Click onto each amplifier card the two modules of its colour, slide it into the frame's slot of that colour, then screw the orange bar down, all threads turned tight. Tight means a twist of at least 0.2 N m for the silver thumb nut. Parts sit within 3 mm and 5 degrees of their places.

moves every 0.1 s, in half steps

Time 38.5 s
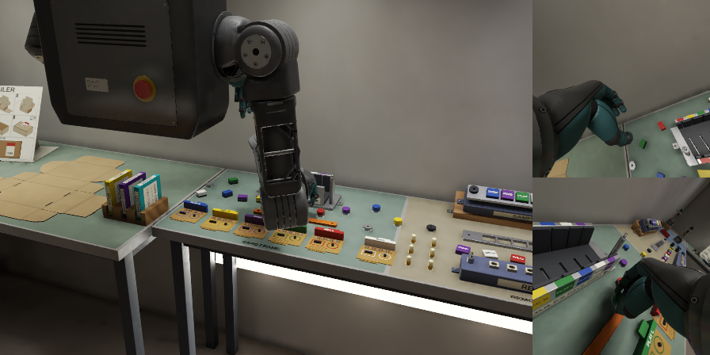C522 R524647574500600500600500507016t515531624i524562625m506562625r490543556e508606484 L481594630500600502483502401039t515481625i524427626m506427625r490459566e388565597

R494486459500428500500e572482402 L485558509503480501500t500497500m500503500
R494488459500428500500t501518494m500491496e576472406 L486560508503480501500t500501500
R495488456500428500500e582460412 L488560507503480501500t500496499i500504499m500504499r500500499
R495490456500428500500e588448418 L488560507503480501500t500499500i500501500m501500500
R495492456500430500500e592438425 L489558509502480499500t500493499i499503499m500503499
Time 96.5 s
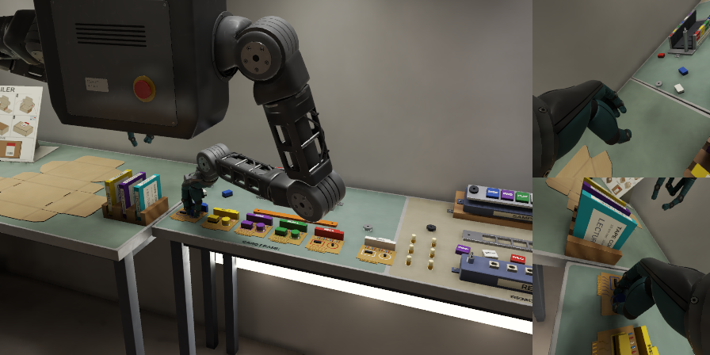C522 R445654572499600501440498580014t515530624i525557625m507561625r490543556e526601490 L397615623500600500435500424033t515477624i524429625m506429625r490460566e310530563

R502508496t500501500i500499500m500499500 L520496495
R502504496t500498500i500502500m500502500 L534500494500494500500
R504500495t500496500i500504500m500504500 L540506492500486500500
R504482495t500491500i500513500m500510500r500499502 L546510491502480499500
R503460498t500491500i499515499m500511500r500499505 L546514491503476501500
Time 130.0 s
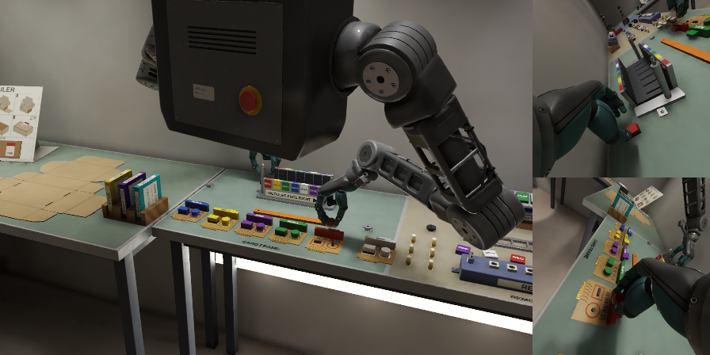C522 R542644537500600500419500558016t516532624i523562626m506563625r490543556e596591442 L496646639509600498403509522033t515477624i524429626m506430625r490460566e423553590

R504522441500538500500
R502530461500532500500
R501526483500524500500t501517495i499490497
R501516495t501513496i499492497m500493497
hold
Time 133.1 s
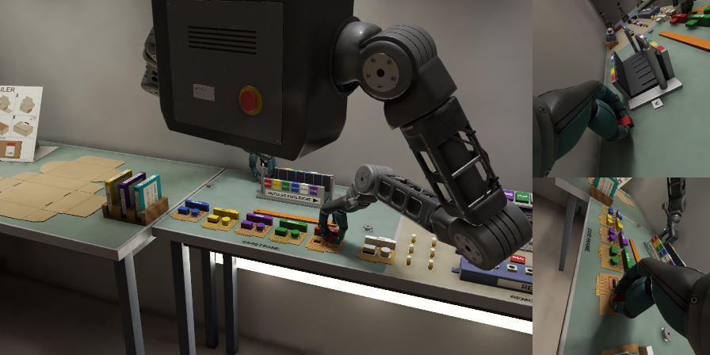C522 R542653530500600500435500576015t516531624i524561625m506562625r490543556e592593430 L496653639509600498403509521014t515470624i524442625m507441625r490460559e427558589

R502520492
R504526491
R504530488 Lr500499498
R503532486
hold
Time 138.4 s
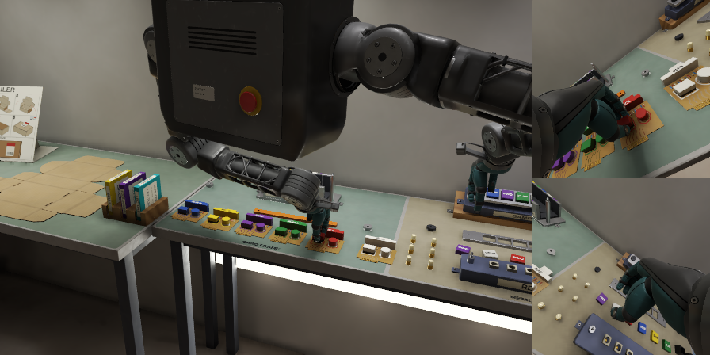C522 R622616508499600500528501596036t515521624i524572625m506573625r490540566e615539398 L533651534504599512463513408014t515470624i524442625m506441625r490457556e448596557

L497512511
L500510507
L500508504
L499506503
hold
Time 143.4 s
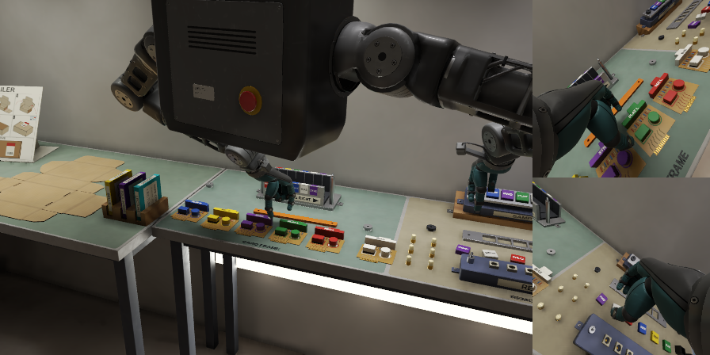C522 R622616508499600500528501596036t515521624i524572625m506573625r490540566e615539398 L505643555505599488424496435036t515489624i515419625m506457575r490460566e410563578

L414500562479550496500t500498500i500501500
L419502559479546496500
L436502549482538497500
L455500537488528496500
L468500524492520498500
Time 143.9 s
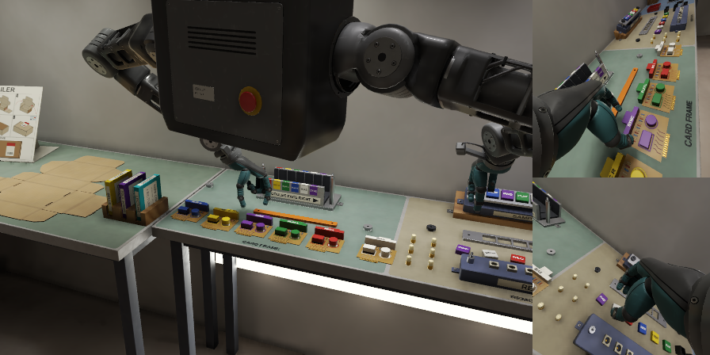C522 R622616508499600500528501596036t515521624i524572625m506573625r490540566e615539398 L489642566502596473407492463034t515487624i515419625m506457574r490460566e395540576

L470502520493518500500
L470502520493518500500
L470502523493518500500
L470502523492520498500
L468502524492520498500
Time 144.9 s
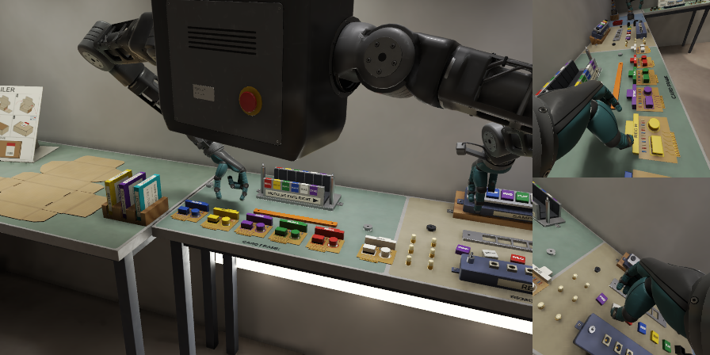C522 R622616508499600500528501596036t515521624i524572625m506573625r490540566e615539398 L470643579492591459400492501034t515487624i515419625m506457574r490460566e393535575

L417510564479550496500
L415512568478552495500
L426516555481548495500
L443520542485540498500
L468516524490526499500
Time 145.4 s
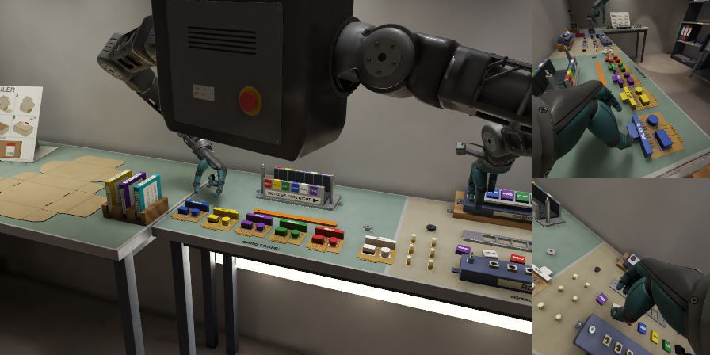C522 R622616508499600500528501596036t515521624i524572625m506573625r490540566e615539398 L452646593478584451408499539034t515487624i515419625m506457574r490460566e402543582

L487508510
L496502500
hold
hold
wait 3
L499500498
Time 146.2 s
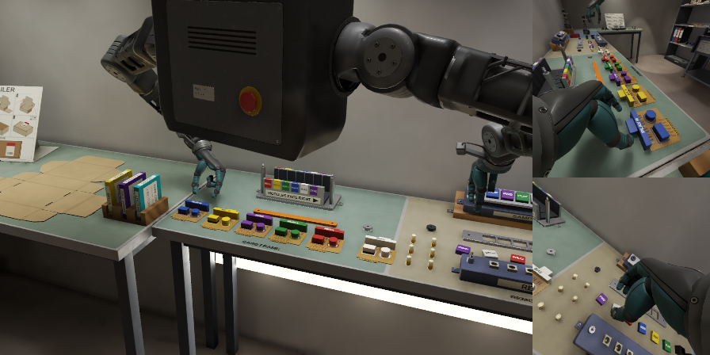C522 R622616508499600500528501596036t515521624i524572625m506573625r490540566e615539398 L451647593477584451409499542034t515487624i515419625m506457574r490460566e404544583

hold
hold
hold
L497520488t500496500i500505500
L492536479
L493538476t500496500i500505500
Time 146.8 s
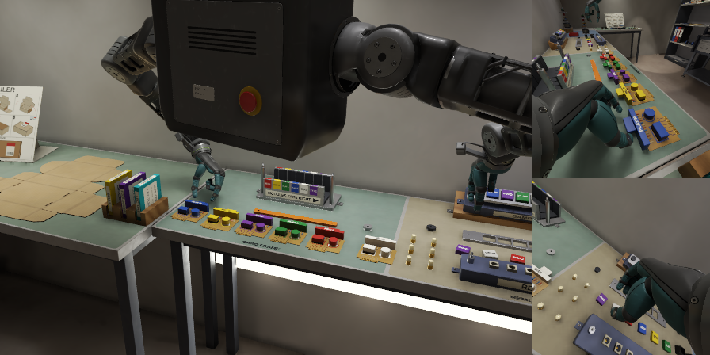C522 R622616508499600500528501596036t515521624i524572625m506573625r490540566e615539398 L450650591476584451409499542030t515485624i515423625m506457574r490460566e404546582

L495524484t500496500i500504500
L499512494t500496500i500504500
Lt500496500i500504500m500500501
Lt500496500i500504500
Lt500496500i500504500
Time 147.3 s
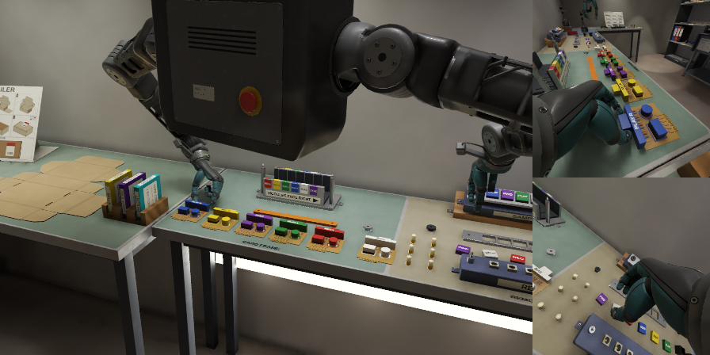C522 R622616508499600500528501596036t515521624i524572625m506573625r490540566e615539398 L449654589477584451409499542021t515479624i515429625m506457574r490460566e405547582

Lt500496500i500504500
Lt500496500i500504500
Lt500496500i500504500
Lt500495499i500505499m500500499
Lt501483495i502517495m500500497r500500498
L499494498505500497500t502472490i504528489r500500497
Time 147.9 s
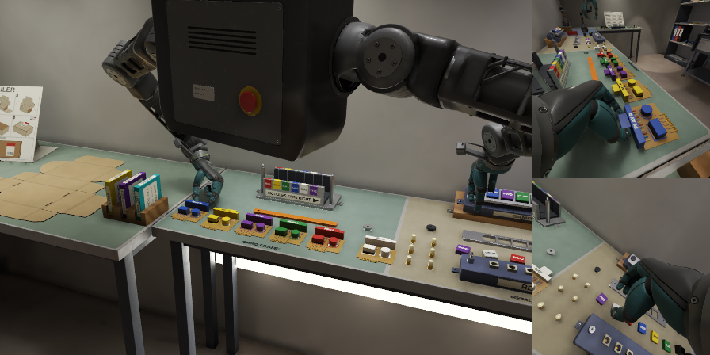C522 R622616508499600500528501596036t515521624i524572625m506573625r490540566e615539398 L449654589477584451409499542014t515474624i515433625m506457572r490460564e405547582

L497480495516500492500t503470489i505530488m500500497r500500497
L494462490529500487500t504469489i506531488m500500497r500500497
L490446483541500482500m500500497r500500497
L487430475549500477500m500500497r500500497
L486414469554500474500m500500497r500500497
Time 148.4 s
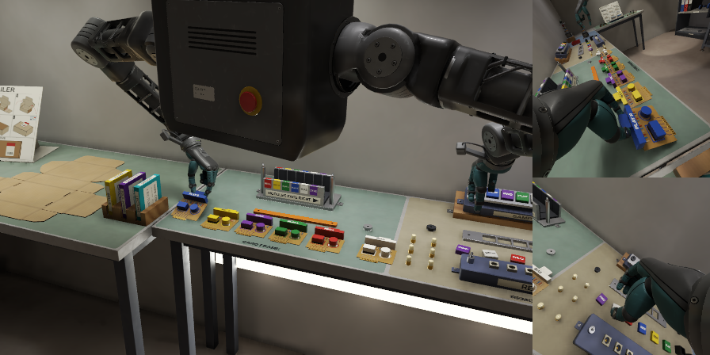C522 R622616508499600500528501596036t515521624i524572625m506573625r490540566e615539398 L447642587489598480409498541014t515474624i515434625m506457568r490460560e390533573

L495414473546496479500e430412412
L515428486530492491500t503468488m500500497r500499498
L537446503519484500500
L551460511519476507500
L555466513520470509500m500499498r500499499
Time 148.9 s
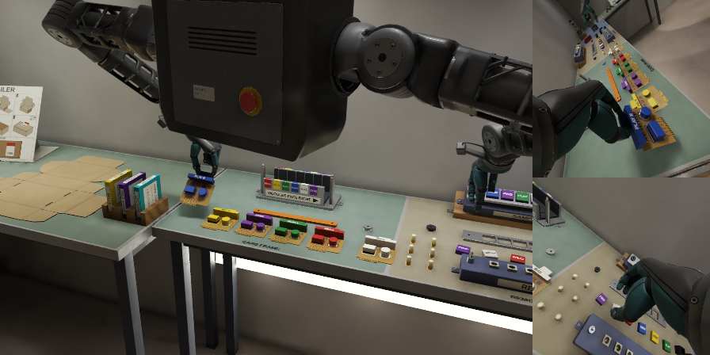C522 R622616508499600500528501596036t515521624i524572625m506573625r490540566e615539398 L454627586493600505405491529014t515474624i515434625m506457564r490458557e380518559

L559468513521470508500e510482513
L558470514521472508500e509490515
L557474512520472506500
L555476513520472506500
L558476514521470508500
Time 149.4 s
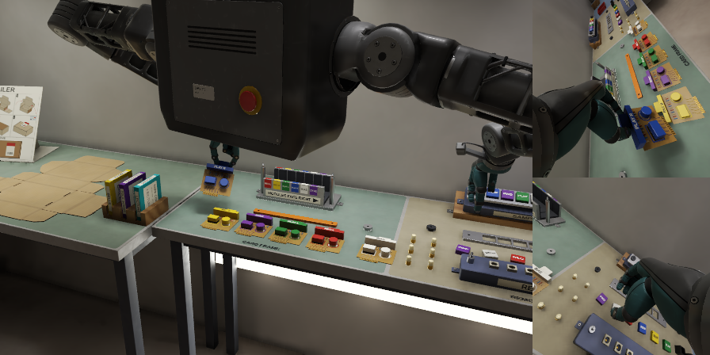C522 R622616508499600499528501596036t515521624i524572625m506573625r490540566e615539398 L468620590483597520402482503014t515474624i515434625m506456563r490458556e382518562

L571474520525464510500
L585470523531460512500
L596468526535454511500
L605466530539450514500
L610466531541448513500
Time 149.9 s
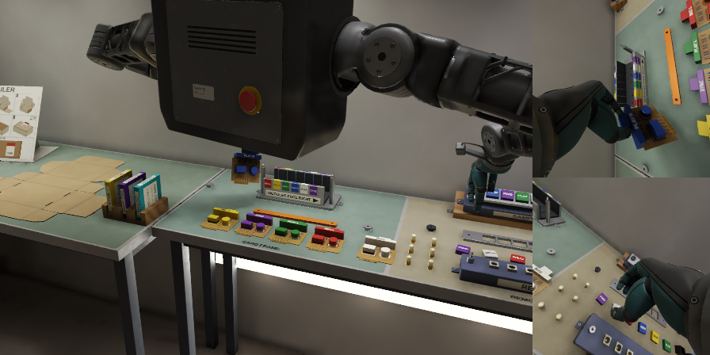C522 R622616508499600499528501596036t515521624i524572625m506573625r490540566e615539398 L490613596462586535411477462014t515474624i515434625m506456563r490458556e396536578

L612468530539448514500e673606584
L611474528540448515500e692590565
L612476530538448517500e702574543
L599482524534454514500e676554519
L573488516525466510500e633522508
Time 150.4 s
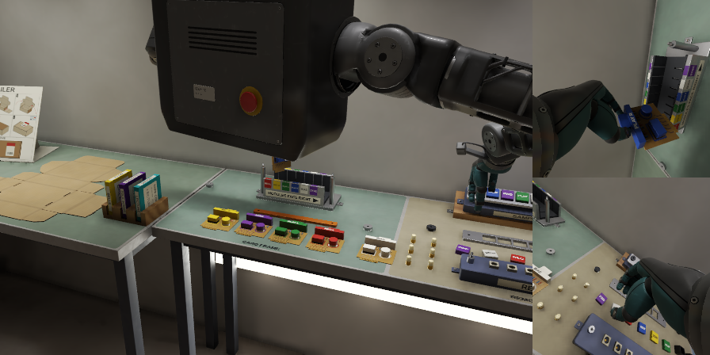C522 R622616508500600499528501596036t515521624i524572625m506573625r490540566e615539398 L515606604438568538438487423014t515474624i515434625m506456563r490458556e441557592

L553494510518476510500e606478513
L545496512515480509500e608424523
L547494516516480507500e613404520
L551496518519476507500e619412503
L553506517521472508500e627430481
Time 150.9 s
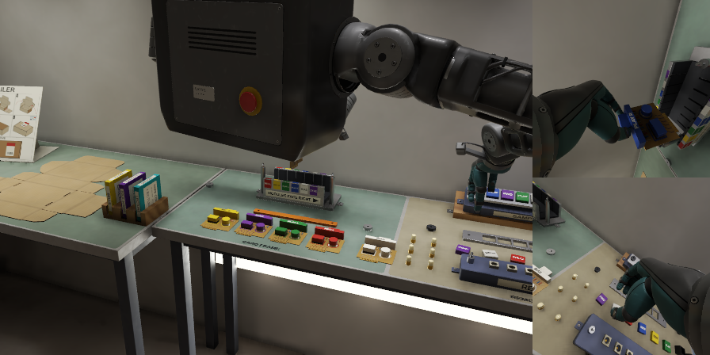C522 R622616508499600499528501596036t515521624i524572625m506573625r490540566e615539398 L527605607426557534455495411014t515474624i515434625m506456563r490458556e469543595

L542506512518476506500e602452475
hold
L503500501
hold
hold
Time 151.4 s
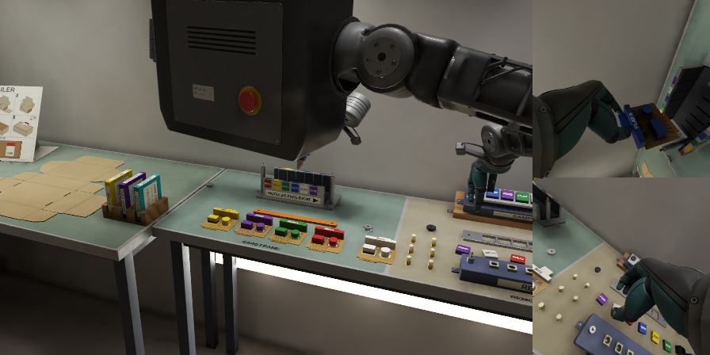C522 R622616508499600500528501596036t515521624i524572625m506573625r490540566e615539398 L531605608422554531463500407014t515474624i515434625m506456563r490458556e482537592

L497518499498500501500e503502498
L491536501e511500495
L491544501e510508494
L497540499e512512493
L500534500e507516493
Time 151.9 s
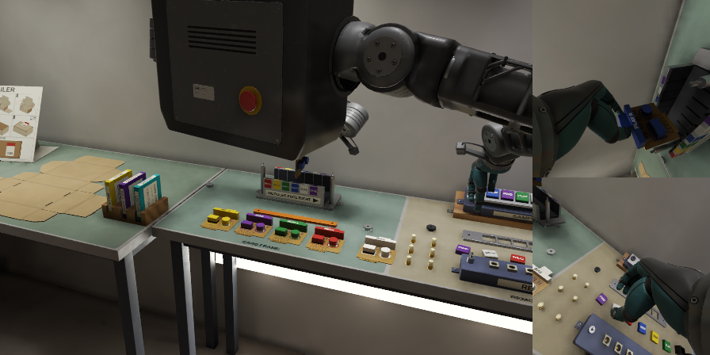C522 R622616508499600500528501596036t515521624i524572625m506573625r490540566e615539398 L529614608422554531463499407014t515474624i515434625m506456563r490458556e484538591

L500528500
L500518500
L500514500
L502516499
L502518499499500503500
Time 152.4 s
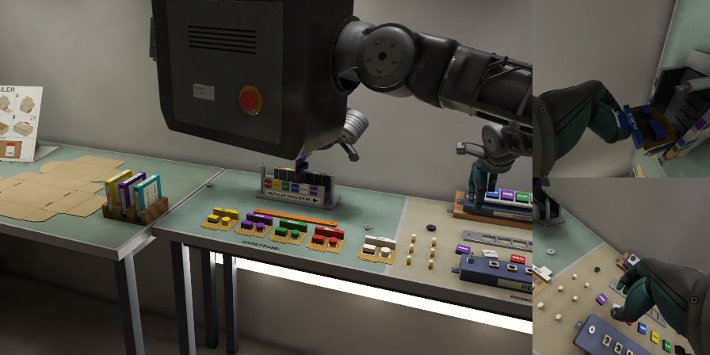C522 R622616508499600500528501596036t515521624i524572625m506573625r490540566e615539398 L530617608422554531463500407014t513474624i515434625m506456563r490458556e485541590

hold
L496514500498500501500
hold
hold
L493500500
L493490500
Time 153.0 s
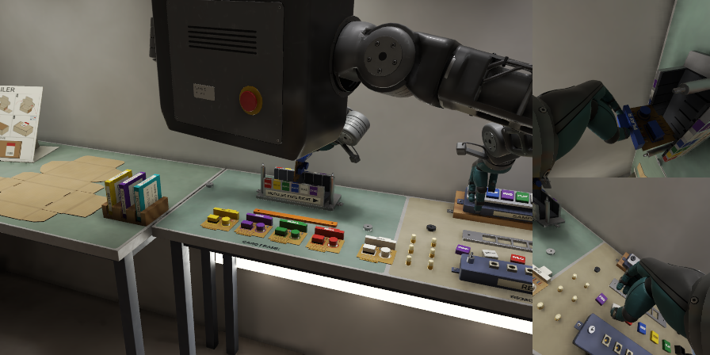C522 R622616508499600500528501596036t515521624i524572625m506573625r490540566e615539398 L530617608421553531463500407014t514474624i515433625m506456563r490458556e486541589

L493480500
L497476499
L501480502
L501492502
L500498500
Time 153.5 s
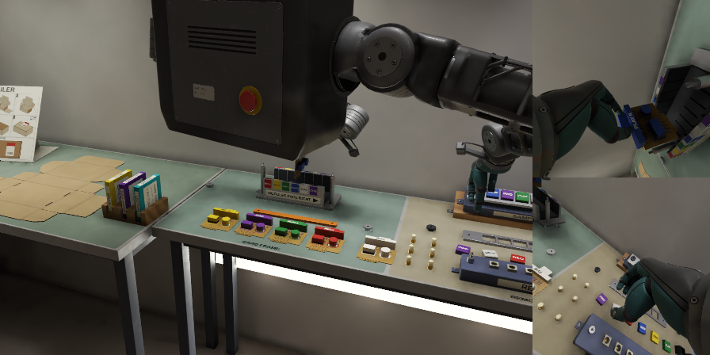C522 R622616508499600500528501596036t515521624i524572625m506573625r490540566e615539398 L529614608421554531463499407014t515474624i515434625m506456563r490458556e484539590

hold
hold
L504502500500498500500
L508504498
L508506498498498501500
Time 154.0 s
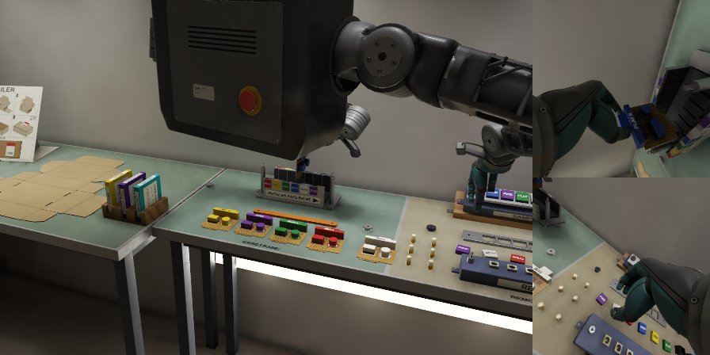C522 R622616508499600499528501596036t515521624i524572625m506573625r490540566e615539398 L530614608421554530464499407014t515474624i515434625m506456563r490458556e485540590

L503506498
L500508500
L500510500
L500512500
L498514501501500497500
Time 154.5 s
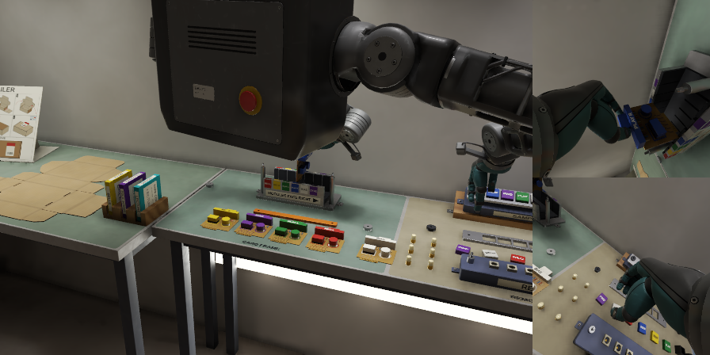C522 R622616508499600500528501596036t515521624i524572625m506573625r490540566e615539398 L531617608421553529464498407014t515474624i515434625m506456563r490458556e486541589

L498514501
L498514501499500498500
L500510500
hold
hold
hold
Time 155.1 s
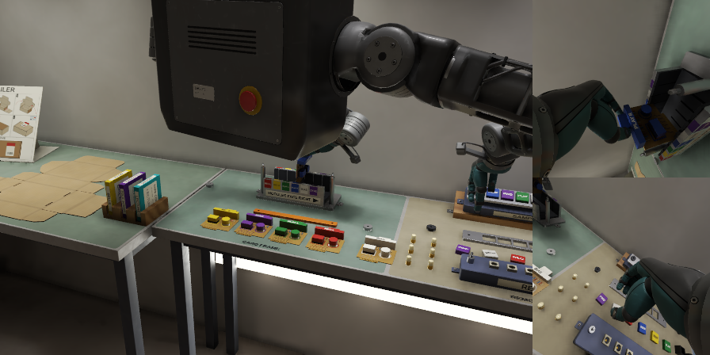C522 R622616508499600500528501596036t515521624i524572625m506573625r490540566e615539398 L530619608421555529464498407014t515474624i515434625m506456563r490458556e486543589

L500514500
L500528500e507512493
L499542498e510520489
L500544500e513522487
L500542500
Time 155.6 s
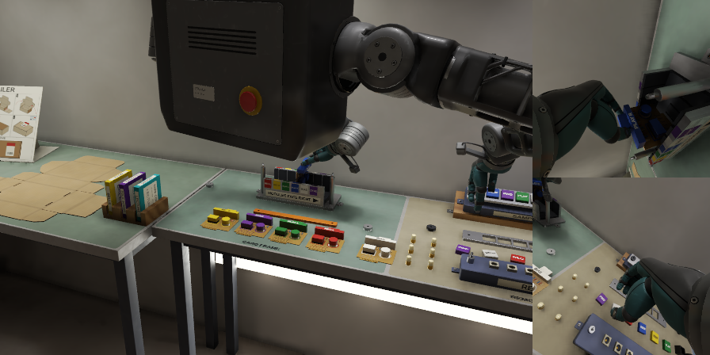C522 R622616508499600500528501596036t515521624i524572625m506573625r490540566e615539398 L530628608421554529464498407014t515474624i515434625m506456563r490458556e487547587

L500532500
L500518500
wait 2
L500500500t503476492i504523491r500499499
L500498500t501492498i501508498r500499500
L500496500t500501500i500499500r500501500
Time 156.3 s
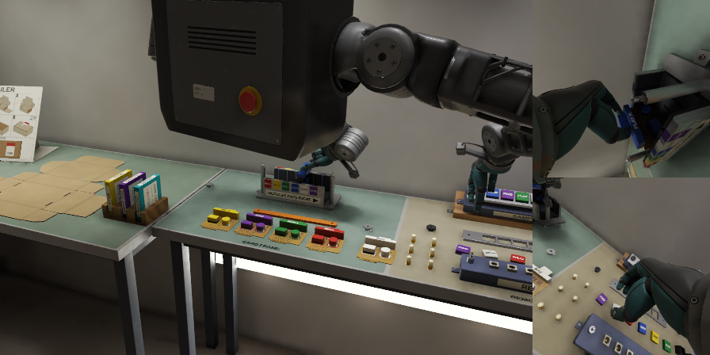C522 R622616508499600500528501596036t515521624i524572625m506573625r490540566e615539398 L530630608421554529464498407016t514475624i515433625m506456563r490457556e488549586

L500492500t500503500i500497500r500501501
L500478500t500505500i500496500
L502468499t500514500i500485500m500501505r500501504
L514472492t500512500i500488500m500501506r500501505
L529484482496502498500t501507500i501493500m500499507r500502506
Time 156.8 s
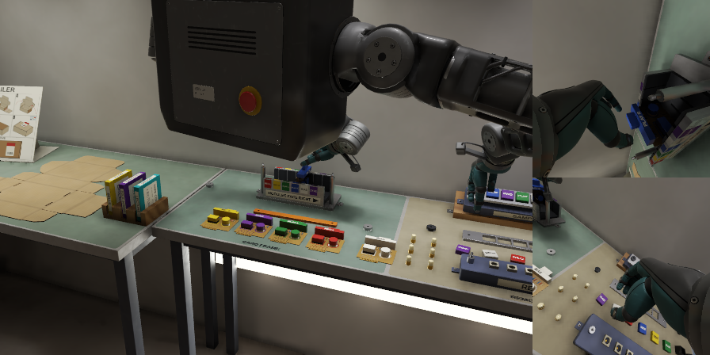C522 R622616508499600500528501596036t515521624i524572625m506573625r490540566e615539398 L532625607422555529464498407035t514488624i515418625m506457568r490459561e488546587

L547494466483514492500t501501500m500500506r500501505
L557500458468526487500m500500505r500500504e497482507
L558504453459532483500e488480512
L559508450456532482500e484486512
L555510445456534482500e480494513
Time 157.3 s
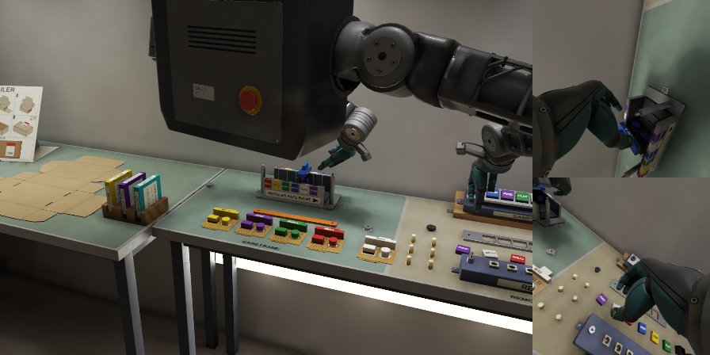C522 R622616508499600500528501596036t515521624i524572625m506573625r490540566e615539398 L547627596436572526443478421036t515488624i515418625m506456574r490459566e487543588

L554512443458534481500e478500511
L550514444458532481500e476506510
L547516443456532482500e479510508
L546518441456534482500e478514506
L545518440457534479500e479520504
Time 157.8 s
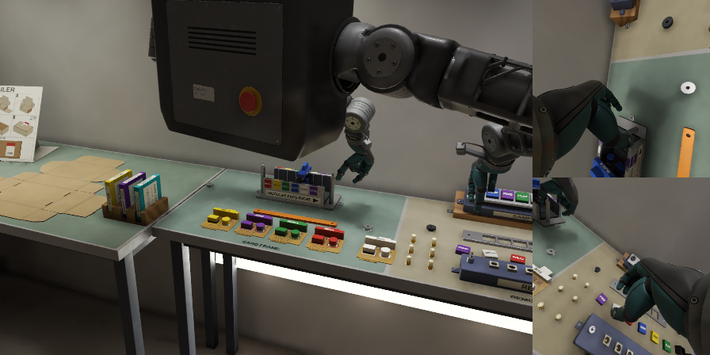C522 R622616508499600500528501596036t515521624i524572625m506573625r490540566e615539398 L560631580455588513419465452036t515488624i515418625m506456574r490459566e482545590

L542520439457532479500e482522502
L540522438456532482500
L537522438456534482500
L535524434456534482500
L532524434456532482500
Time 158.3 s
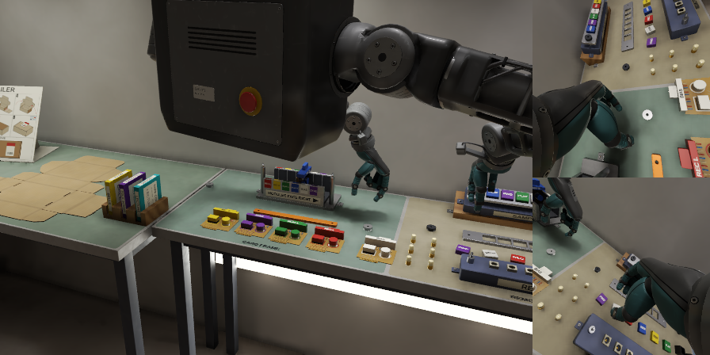C522 R622616508499600500528501596036t515521624i524572625m506573625r490540566e615539398 L570637563470595489405469491036t515488624i515418625m506456574r490459566e479552589

L531526432456532482500
L529526433456532482500
L527528432458534481500
L524530432457534479500
L520532434458532481500
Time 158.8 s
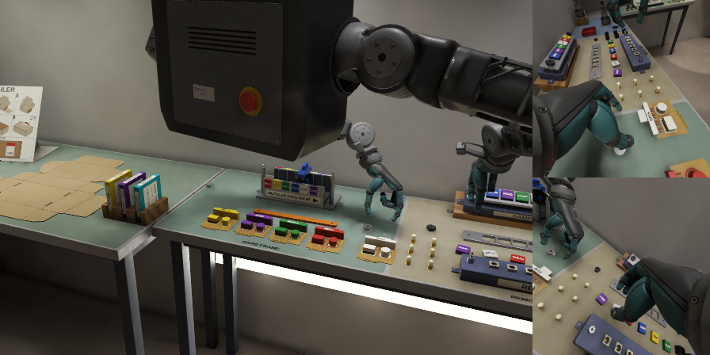C522 R622616508499600499528501596036t515521624i524572625m506573625r490540566e615539398 L577643546478589461404488526036t515488624i515418625m506456574r490459566e481567581

L513532445465526484500
L508528460474520488500
L504518479486512492500
hold
hold
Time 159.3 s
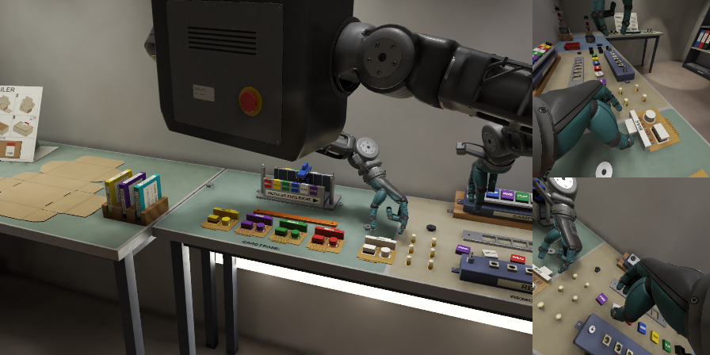C522 R622616508499600500528501596036t515521624i524572625m506573625r490540566e615539398 L579648538478584450408499539036t515488624i515418625m506456574r490459566e486576570

hold
hold
L496518490t500495500i500505500
L492534484
L492536479498500501500i500505500
L493524485t500496500i500505500
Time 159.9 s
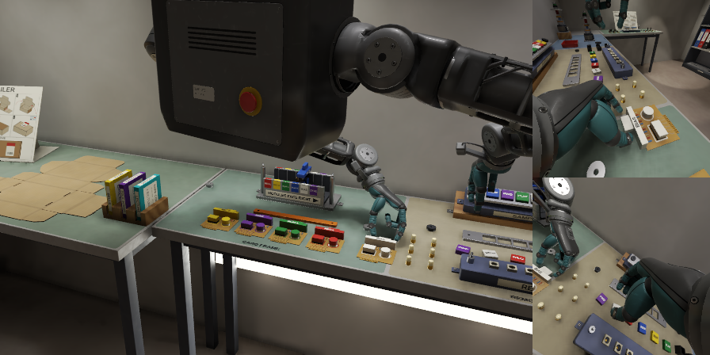C522 R622616508499600499528501596036t515521624i524572625m506573625r490540566e615539398 L578653535478584450408499539029t515484624i515423626m506456574r490459566e486578568

Lt500496500i500505500
L499504498t500496500i500505500
Lt500496500i500505500
Lt500496500i500505500
Lt500496500i500505500
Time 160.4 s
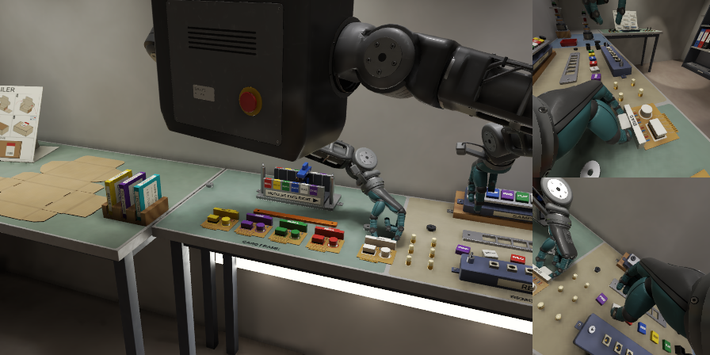C522 R622616508499600500528501596036t515521624i524572625m506573625r490540566e615539398 L577654535478584450408499539019t515478624i516431626m506456574r490459566e486579567

Lt500496500i500505500
Lt500495499i500505499
Lt501483496i502517495m500500498r500500498
Lt502472491i504527489m500500497r500500497
L500492500505500497500t503469489i505530487m500500497e492490514
L498480497516500492500t503467488i505531487m500500497r500500497e482480532
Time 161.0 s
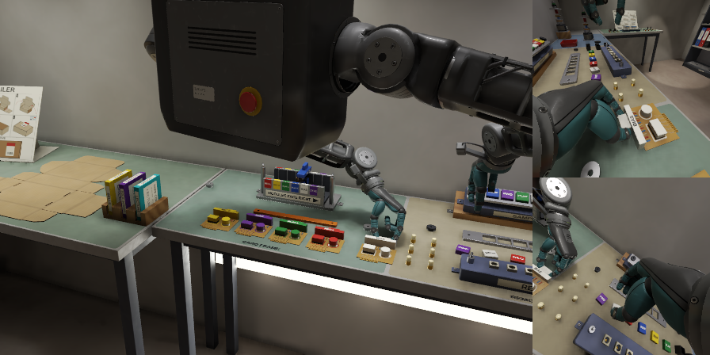C522 R622616508499600499528501596036t515521624i524572625m506573625r490540566e615539398 L578654534479585452408500539014t515475624i515435625m507456571r490459563e485578568

L496462493530500488500i506531487m500500497r500500497
L492448484542500484500t503468488m500500497
L490430476549500480500t504468488m500500497r500500497
L487418468552500478500e502404564
L483418475547498481500m500500497r500499497e511402552
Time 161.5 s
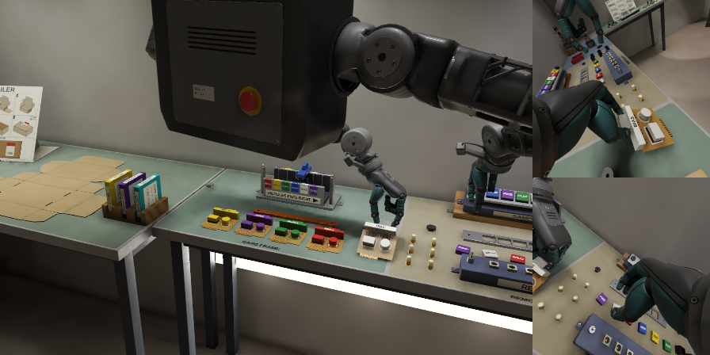C522 R622616508499600500528501596036t515521624i524572625m506573625r490540566e615539398 L576638531494599488408499539014t514475624i515434625m507456566r490459558e481563583

L475434497531494490500e494434536
L461448524522482501500e474464527
L445452548525466510500m500499498r499499499
L436448565533454515500e471464525
L435448575538448517500e483454522
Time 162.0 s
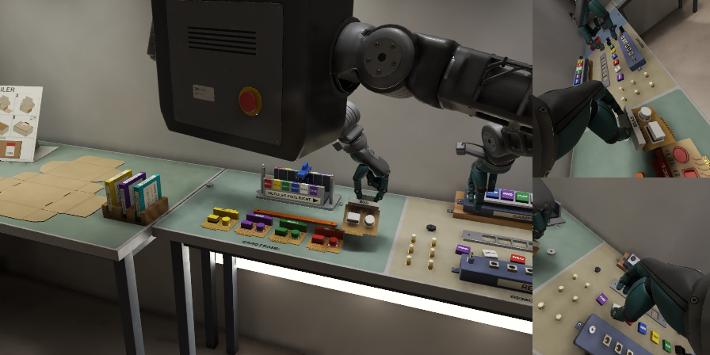C522 R622616508499600500528501596036t515521624i524572625m506573625r490540566e615539398 L563625541489599512402487513015t514475624i515434625m507455563r489458556e475551591

L439450580538448517500e493454516
L441454583538448517500e497462511
L444456588539448518500e504468507
L449460592539448518500e511472503
L455460595539448518500e515470502
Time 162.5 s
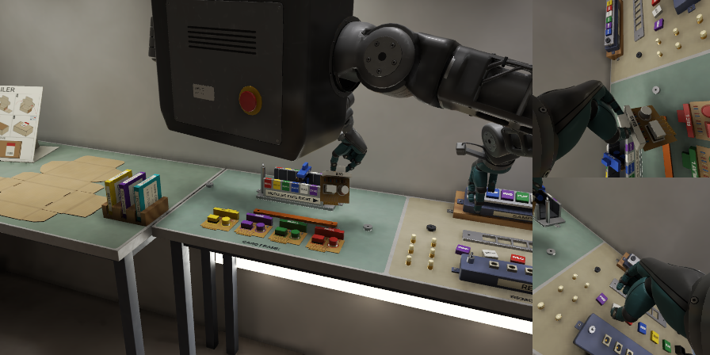C522 R622616508499600500528501596036t515521624i524572625m506573625r490540566e615539398 L548613563466588533409478464015t515475624i515434625m507455563r489458556e474542594

L457462599539448518500
L462464603539446518500
L469468606539446518500
L473474610540448520500e537466491
L479482611539448521500e554444486
